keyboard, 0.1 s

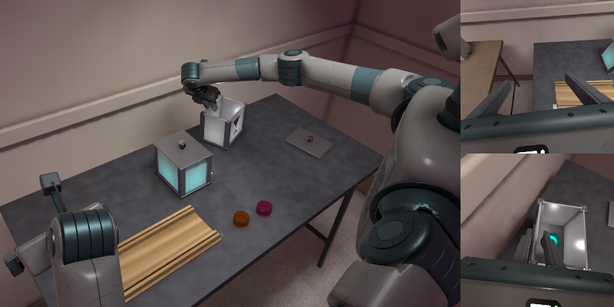R -16 775 1239, 27 80 54, 89 0 -45, 26. L -289 563 417, -51 69 52, 68 -4 73, 128. Camera 908, 5 63 77, 100 -8 0

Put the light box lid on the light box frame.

R> d14 r13 s6 e1
